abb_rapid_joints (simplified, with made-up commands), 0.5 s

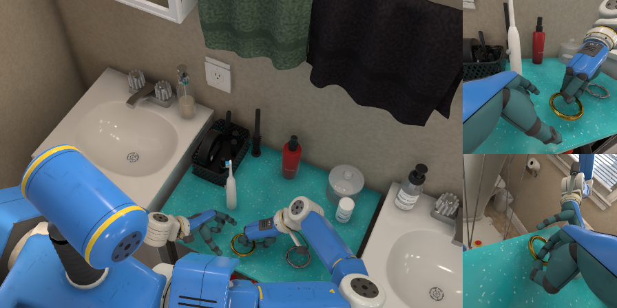R joints 33 71 -60 102 120 -59 -90, 398 -224 784, -8 13 -99, -26 96 15, 0, tips 18 36 105, 19 55 107, 6 44 64. L joints 43 30 -85 114 -6 -52 126, 393 -143 799, -6 -70 -71, -100 8 0, 59, tips 15 3 125, 15 -97 126, 6 -44 75. Torso joints 603. Camera -207 -388 2207, 52 19 -83, 33 -95 -1
T_ROB_R: MoveAbsJ [33.1,70.7,-59.9,101.8,120.0,-59.3,-89.6], v10, fine, tool0;
T_ROB_R: g_MoveTo 0.0;
T_ROB_R: Set_thumb [17.7,36.2,105.2];
T_ROB_R: Set_index [18.7,55.3,107.4];
T_ROB_R: Set_middle [6.5,43.7,64.2];
T_ROB_L: MoveAbsJ [42.9,30.0,-84.8,114.4,-6.2,-51.8,125.9], v10, fine, tool0;
T_ROB_L: g_MoveTo 58.9;
T_ROB_L: Set_thumb [15.1,3.4,124.6];
T_ROB_L: Set_index [15.2,-97.4,125.7];
T_ROB_L: Set_middle [6.1,-43.6,74.6];
Set_torso [603.0];

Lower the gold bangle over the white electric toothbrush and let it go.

T_ROB_R: MoveAbsJ [33.1,70.7,-59.8,101.6,120.1,-59.4,-89.8], v10, fine, tool0;
T_ROB_R: Set_thumb [18.5,42.4,102.4];
T_ROB_R: Set_index [20.7,48.3,103.4];
T_ROB_R: Set_middle [6.5,44.7,62.4];
T_ROB_L: MoveAbsJ [43.5,26.6,-84.8,112.1,-5.0,-52.9,124.9], v40, fine, tool0;
T_ROB_L: Set_thumb [15.5,3.4,124.6];
T_ROB_L: Set_index [15.6,-96.9,125.7];
T_ROB_L: Set_middle [6.1,-43.6,74.7];
